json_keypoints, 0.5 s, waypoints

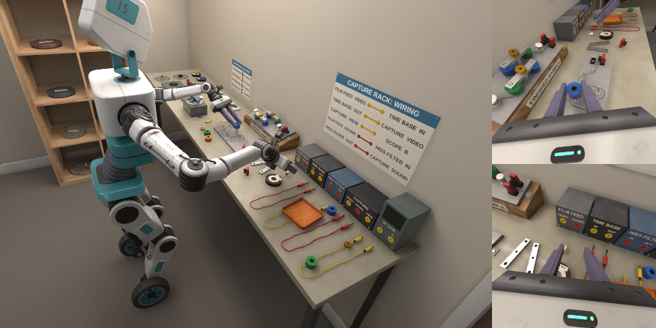R 626 -419 78, 73 17 -66, 22 -97 -1, 50. L 602 38 82, 35 -75 -56, -91 -42 -1, 36. Base. Camera -90 -1221 818, 43 70 -57, 87 -48 7
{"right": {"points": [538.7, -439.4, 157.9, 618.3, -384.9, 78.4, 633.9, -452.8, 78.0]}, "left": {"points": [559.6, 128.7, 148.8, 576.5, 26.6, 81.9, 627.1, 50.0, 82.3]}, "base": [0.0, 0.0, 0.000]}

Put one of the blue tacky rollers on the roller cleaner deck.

{"right": {"points": [565.6, -512.4, 150.5, 663.8, -515.2, 73.3, 637.4, -579.6, 73.4]}, "left": {"points": [559.6, 128.7, 148.8, 592.6, 34.0, 82.1, 611.2, 42.6, 82.2]}}
